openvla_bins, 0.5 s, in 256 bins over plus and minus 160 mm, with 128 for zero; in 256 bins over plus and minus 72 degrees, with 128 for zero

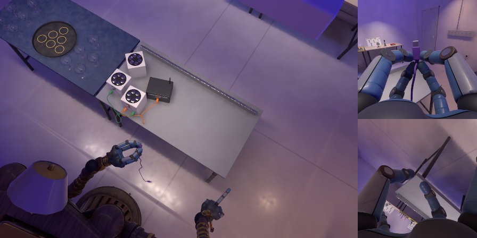R 250 573 1873, 43 -1 90, -73 -60 34, 24, tips 0 -22 178, 146 0 158, 0 22 179, -146 0 158. L -220 162 1587, 93 -37 1, 17 42 -89, 13, tips 0 20 177, 19 -4 177, -2 -13 174, -12 0 173. Base. Camera 2877, 5 -35 -93

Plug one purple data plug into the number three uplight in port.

128 127 128 128 128 128 31 128 128 128 128 128 128 128 128 128 128 128 128 129 121 107 128 131 127 1 128 128 128 128 128 128 128 128 128 128 128 128 128 128 128
